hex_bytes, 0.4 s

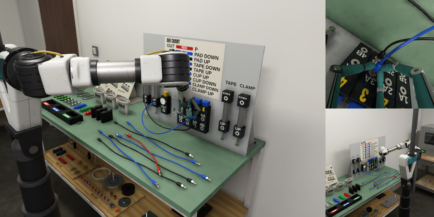R 157 527 1157, 28 89 35, -78 0 63, 7, tips 0 -17 199, 6 5 197, -4 4 198. Base. Camera 668, 1 38 92, 100 -1 0

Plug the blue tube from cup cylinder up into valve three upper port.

7FE804802800800800F9A80077083E82786F82E7E6880826800800800
